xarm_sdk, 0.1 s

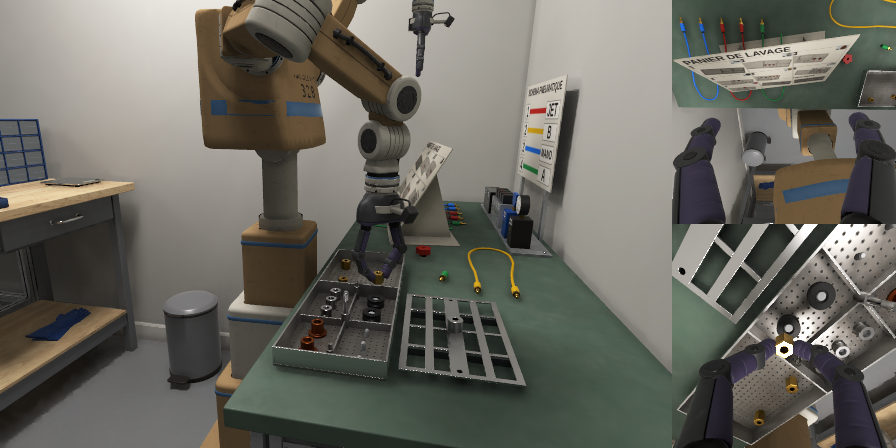R 307 -403 948, 0 1 -100, -79 -61 0, 13, tips 0 -15 145, 0 15 146. L 374 166 1357, 0 0 -100, 0 -100 0, 126, tips 0 75 146, 0 -74 147. Base. Camera 340 -1101 1218, -15 96 -25, 99 16 1
right.set_servo_cartesian([307.2, -402.9, 948.0, -179.8, 0.4, -52.4])
right.set_gripper_position(91)
right.move_thumb(0.0, -14.9, 145.4)
right.move_index(0.0, 15.1, 146.0)
left.set_servo_cartesian([374.2, 165.9, 1356.8, -179.9, 0.1, 0.0])
left.set_gripper_position(850)
left.move_thumb(0.0, 74.6, 146.0)
left.move_index(0.0, -74.1, 146.5)
base.move(0.0, 0.0, 0.0)

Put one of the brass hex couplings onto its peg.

right.set_servo_cartesian([304.1, -452.4, 948.2, -180.1, 0.0, -58.4])
right.set_gripper_position(0)
right.move_thumb(0.0, -4.4, 141.0)
right.move_index(0.0, 0.0, 140.0)
left.set_servo_cartesian([374.1, 166.0, 1356.8, -180.0, 0.1, 0.0])
